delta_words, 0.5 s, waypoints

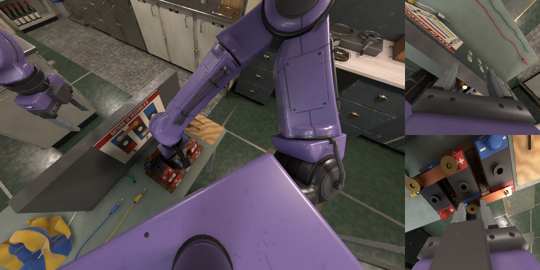R -96 520 185, 0 100 -1, 73 0 69, 36. L -384 343 245, 0 100 0, 2 0 100, 66. Base. Head -27 62. Camera 666, 0 88 47, 100 0 0

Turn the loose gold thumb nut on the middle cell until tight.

R down 1 near 1 ccw 73 tipleft 1 L right 0
